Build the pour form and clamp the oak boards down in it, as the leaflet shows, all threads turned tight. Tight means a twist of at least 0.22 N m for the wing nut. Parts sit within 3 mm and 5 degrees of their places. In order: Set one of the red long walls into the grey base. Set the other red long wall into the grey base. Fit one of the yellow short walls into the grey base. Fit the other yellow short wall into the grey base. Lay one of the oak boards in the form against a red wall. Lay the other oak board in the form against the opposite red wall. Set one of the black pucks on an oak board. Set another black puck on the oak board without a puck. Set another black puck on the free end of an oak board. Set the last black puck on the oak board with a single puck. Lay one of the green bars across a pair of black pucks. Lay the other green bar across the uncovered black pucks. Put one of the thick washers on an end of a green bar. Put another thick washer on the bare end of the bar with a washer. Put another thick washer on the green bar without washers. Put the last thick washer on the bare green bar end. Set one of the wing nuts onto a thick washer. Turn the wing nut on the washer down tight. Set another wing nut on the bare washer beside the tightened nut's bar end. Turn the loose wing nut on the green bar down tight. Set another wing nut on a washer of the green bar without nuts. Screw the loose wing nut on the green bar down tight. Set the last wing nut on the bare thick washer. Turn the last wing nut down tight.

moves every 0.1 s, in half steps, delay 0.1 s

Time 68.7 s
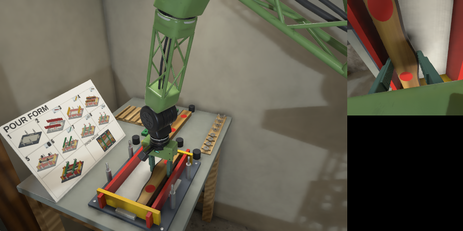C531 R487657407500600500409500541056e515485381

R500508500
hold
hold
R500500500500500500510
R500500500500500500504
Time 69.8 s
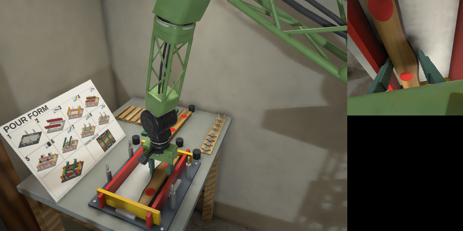C531 R487658407500600500409500541060e515485381

R502448498
R506440497
R517454494
R523478490500500500538
R517496494
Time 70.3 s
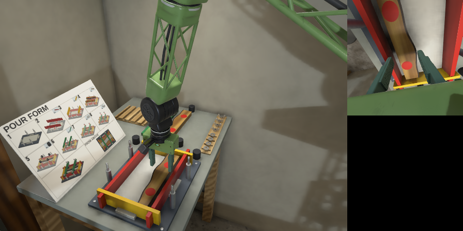C531 R490646405500600500409500541063e520475378

R506498497
hold
hold
hold
R500504500
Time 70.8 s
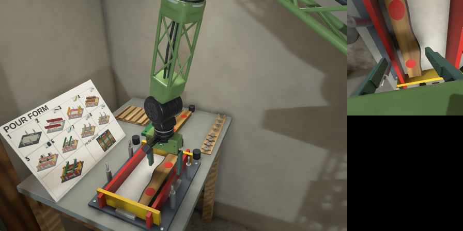C531 R491646405500600500409500541098e520474377

R500518500
R500534500
R504544498
R508544497
R515528496
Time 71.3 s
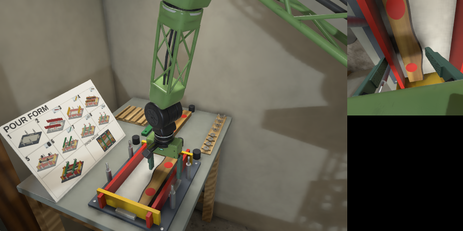C531 R492655405500600500409500541098e518481380

R517508492
R521500490
R519500492
R513500495
hold
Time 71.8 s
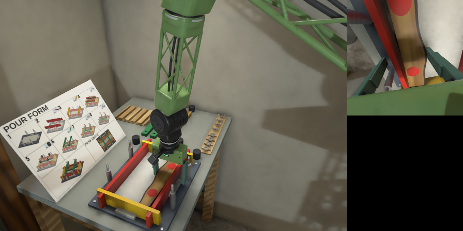C531 R496656403500600500409500541098e519481381

hold
hold
R498486500
R496466502
R498436502
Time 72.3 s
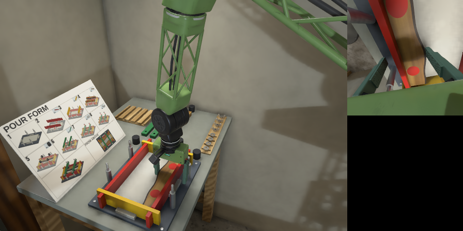C531 R496651403500600500409500541098e520478380

R500416502
R501402510
R502400522
R505420551
R508446579498500500463
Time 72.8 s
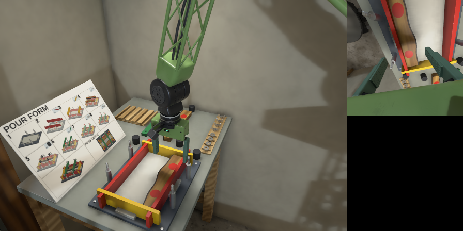C531 R496629408500600501409499541098e530460374

R509480600
R511502606
R509514608
R508514610502502500500
R511516608
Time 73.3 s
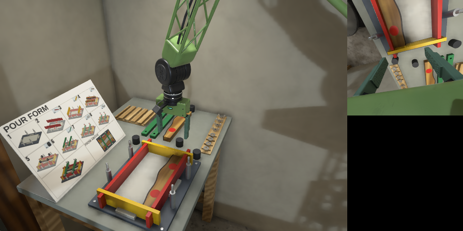C531 R499628439500600499409500541078e538467388

R511516608
R509518608
R509516608
R511516608
R511516608502502500500
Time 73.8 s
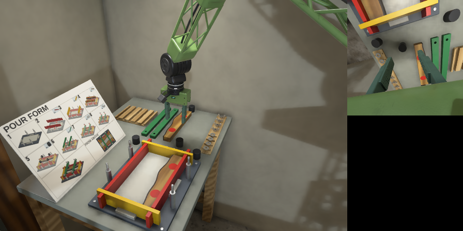C531 R502632468500600499409500542061e543481402

R509516608
R509516606
R509516608
R509518606
R508530595
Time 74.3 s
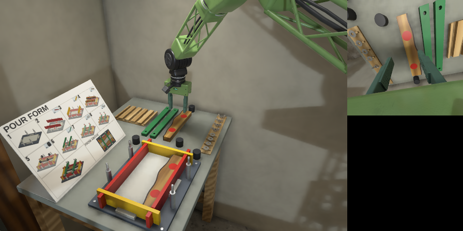C531 R504636493500600500409500542061e548500415

R508540579
R503544549
R502538520
R500520504502502500500
hold
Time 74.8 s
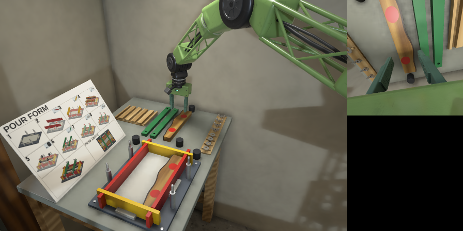C531 R505646505500600500410500543061e550515422

hold
hold
hold
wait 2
R500514500
R500530500
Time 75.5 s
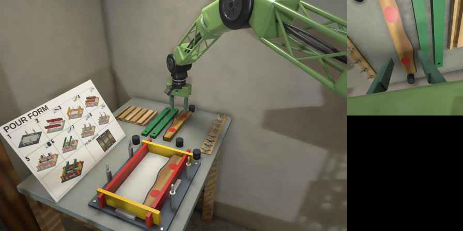C531 R505646505500600500410500543061e549515422

R502550500
R502558500
R500556500
R498546500
R500536500
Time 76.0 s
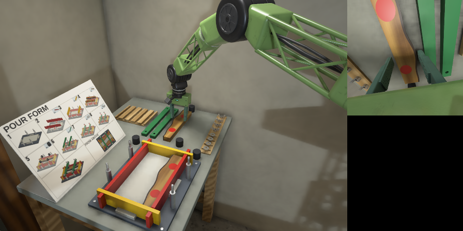C531 R505659504500600500410500543061e548525424

R500530500
R500518500
hold
hold
R502500500500500500460
R500500500500500500460
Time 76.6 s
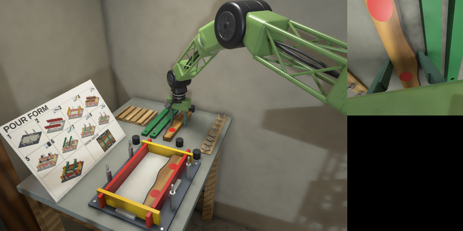C531 R505664504500600500410500543061e548528425

R500500500500500500460
R500500500500500500490
R500500500500500500490
R500500500500500500490
hold
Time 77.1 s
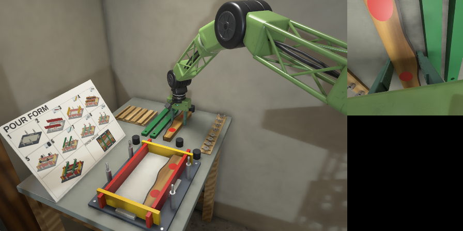C531 R505664504500600500410500543056e548528425

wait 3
R500482500
R499466494500506500500
R491450473500524500500
R481446450498542500500
R473454431498558500500
R468470420500568500500
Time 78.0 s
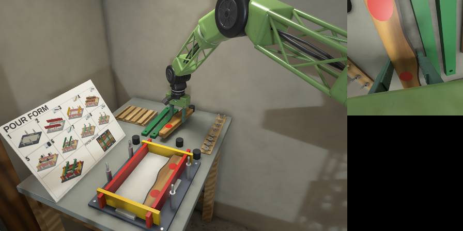C531 R503654497500600500421500562056e546514419

R467480416500572500500
R469482416498572500500
R469480416498572500500
R469480416498572500500
R469480414498572500500
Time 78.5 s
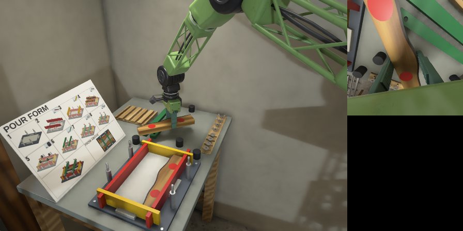C531 R493648473500600500483500599056e537499408

R469480416500574500500
R469482416500574500500
R469480416500572500500
R469480416498572502500
R469480416498572502500
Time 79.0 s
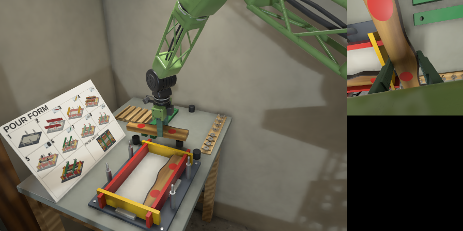C531 R486644453500600501542499591056e529488396

R469480416500572500500
R469482416500572500500
R469480416500574500500
R469482416498574500500
R469482416498572500500
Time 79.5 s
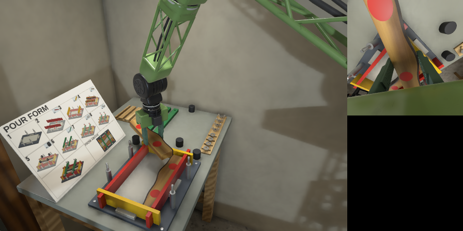C531 R478639430500600500590500544056e522479383

R469480416500572500500
R469480414500572500500
R469486418500572500500
R471510429500564502500
R476536439500552502500
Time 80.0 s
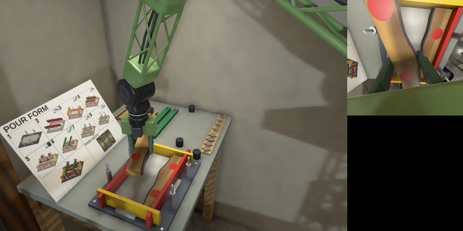C531 R469636407500600500597500474056e514473369

R486546462500532500500
R496540485500514500500
R500520498
hold
R500498500
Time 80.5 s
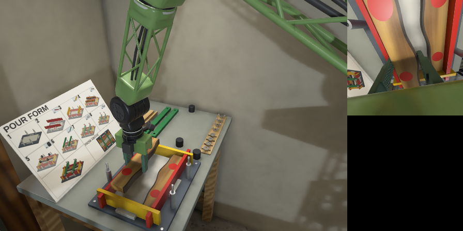C531 R467644402500600500591500460056e509478369

hold
hold
hold
hold
R500512500
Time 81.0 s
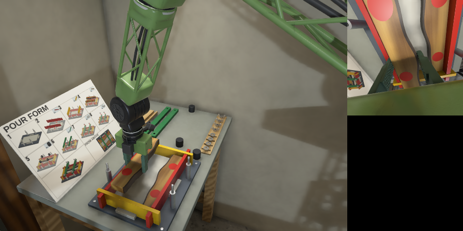C531 R467645402500600500592500460056e509478369

R500524498
R500536498
R500540500
R500542500
R500538500
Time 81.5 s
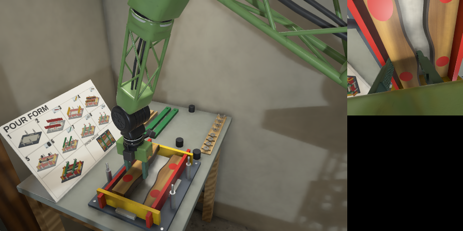C531 R467654402500600500592500460056e506486371

R500526500
R500518500
R500510502
hold
hold
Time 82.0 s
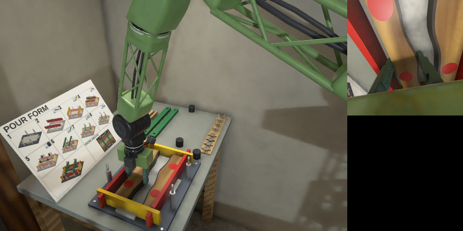C531 R467659402500600500592500460056e505490372

hold
R500500500500500500510
R500500500500500500504
hold
hold
hold
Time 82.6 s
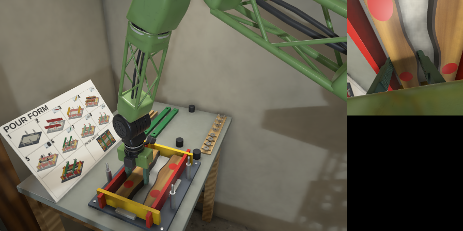C531 R467659402500600500592500460060e505490372

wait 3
R500486500
R500468500
R498448500
R494440501
R485456506
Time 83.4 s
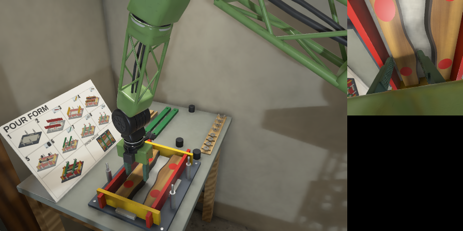C531 R466649402500600500592500460060e507482370

R477478510500500500538
R481496508
hold
hold
hold
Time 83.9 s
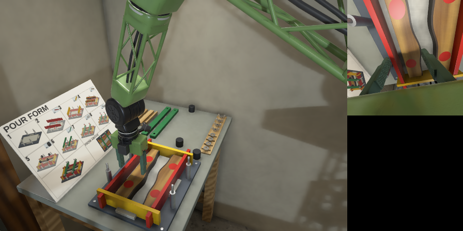C531 R463646403500600500592500460092e507481369

hold
R500502500
R500518500
R500534500
R498546502
